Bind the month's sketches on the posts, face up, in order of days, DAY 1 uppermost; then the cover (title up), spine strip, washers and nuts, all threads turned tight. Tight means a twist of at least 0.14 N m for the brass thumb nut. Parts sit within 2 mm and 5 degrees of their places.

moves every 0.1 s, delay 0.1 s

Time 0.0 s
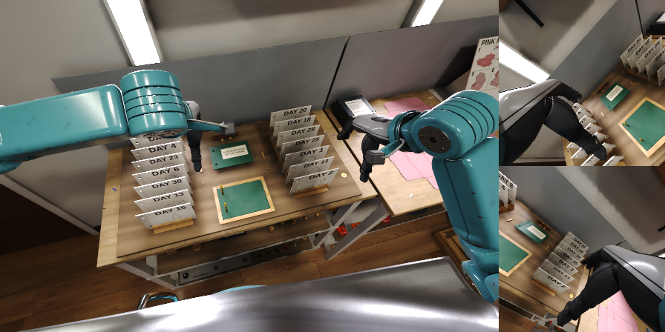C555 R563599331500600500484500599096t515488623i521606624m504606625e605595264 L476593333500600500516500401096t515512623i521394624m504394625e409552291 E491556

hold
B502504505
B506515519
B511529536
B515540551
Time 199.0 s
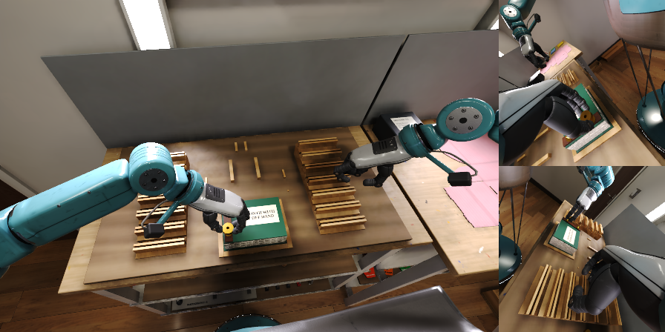C551 R566607326500600500402500522015t517526606i517568608m506544575e635536274 L493618304501600492401500487018t515470624i524437625m506438625e407575271 E488552

L500505499500501500500
L500504499500507500500
L500504499499516501500
L500504499499532501500
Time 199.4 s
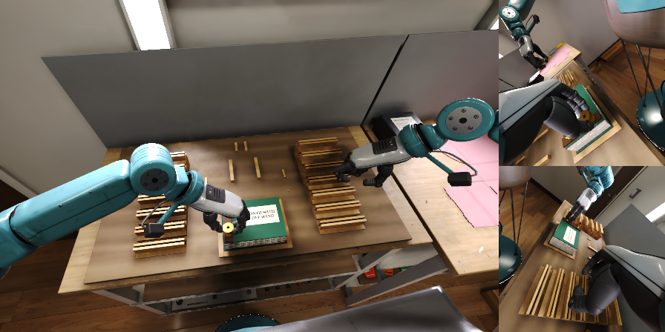C551 R566607326500600500402500522015t517526606i517568608m506544575e635536274 L493619304502600492400501491018t515470624i524437625m506438625e407575272 E488552

L501501501500547500500
L501501500500554500500
L501501500500555500500
L501500500500555500500
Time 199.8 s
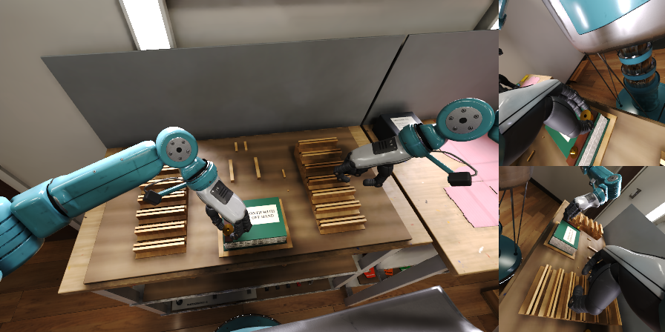C551 R566607326500600500402500522015t517526606i517568608m506544575e635536274 L493620304496600492413500550017t516470624i524437625m506439624e419572281 E488552

L501500499501555500500m500505499
L501501499501556500500e545477519
L501501499500556500500
L500501499500555501500e537482509
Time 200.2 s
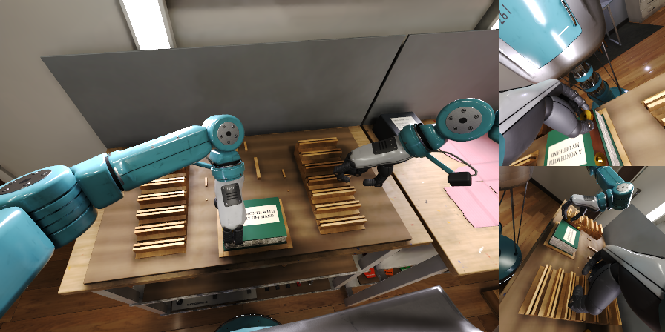C551 R566607326500600500402500522015t517526606i517568608m506544575e635536274 L494620304492600498478500598017t516470624i524436625m506439625e439565290 E488552

L500501499501555500500
L500501499501555500500
L499501499500553500500
L499501499500548500500t498488496i499507498
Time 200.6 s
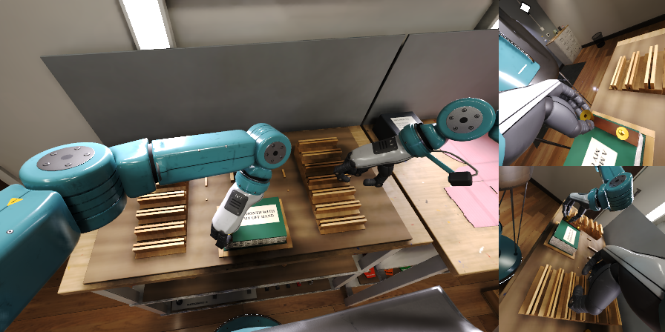C551 R566606326500600500402500522015t517526606i517568608m506544575e635536274 L493619303493600505557500582017t516470624i524436625m506439625e452559293 E488552

L500501499500539500500
L500501500500523500500
L500501500500508500500
hold
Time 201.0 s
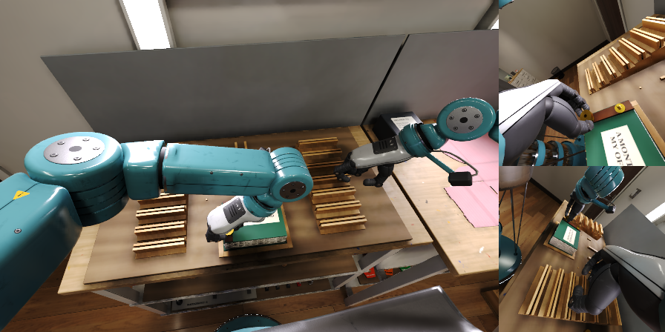C551 R566606326500600500402500522015t517526606i517568608m506544575e635536273 L493620303496600508592500539017t515470624i524437625m506439625e454555294 E488552

hold
hold
L500500501500498500500t500494499i499503499m500502499
L500500501500495500500t500499500i500499500m500501500
L500501501500491500500t500501500m500499500
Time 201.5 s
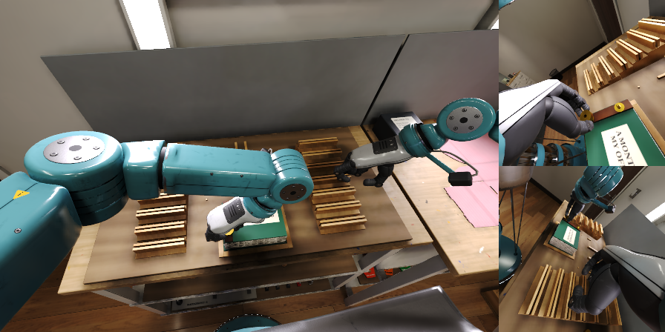C551 R566606326500600500402500522015t517526606i517568608m506544575e635536273 L493619303496600508592501539018t515470624i524437625m506438625e454555294 E488552

L500501501500486499500t500501500i500498500m500499500
L500501502500471499500t500502500i500498500m500498500
L500500502499456498500t500503500i500497500m500498500
L500500501498449498500t501503500m500498500e485509497
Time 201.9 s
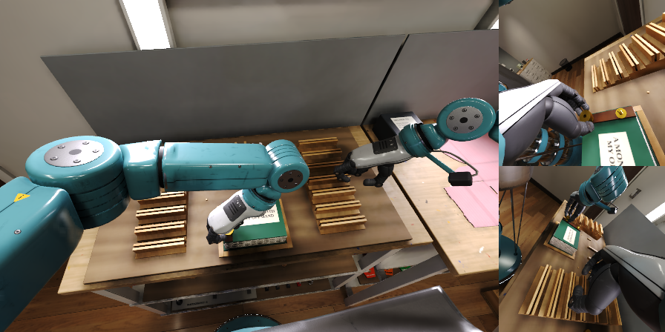C551 R566606326500600500402500522015t517526606i517568608m506544575e635536274 L493620304495600507579500561022t514472624i524434625m506436625e453557293 E488552

L499500500498448497500t501501500m500499499e477502500
L499500500499448497500
L499500501500448497500t500499500m500498500e460509495
L499500500500448497500
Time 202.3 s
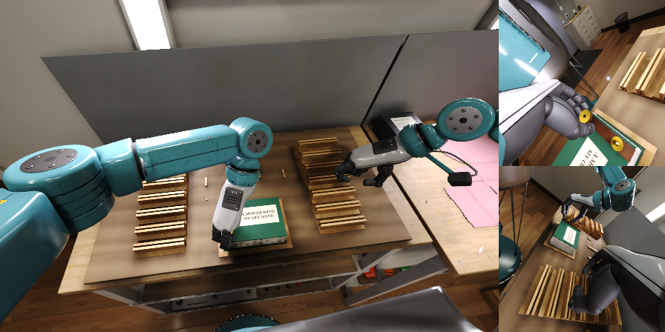C551 R566607326500600500402500522015t517526606i517568608m506544575e635536274 L493620304496600501515500599026t515474624i524432625m506434625e444561292 E488552

L499500500501448497500
L499500499501448498500
L499500499500448499500
R500500500 L499500499500447500500
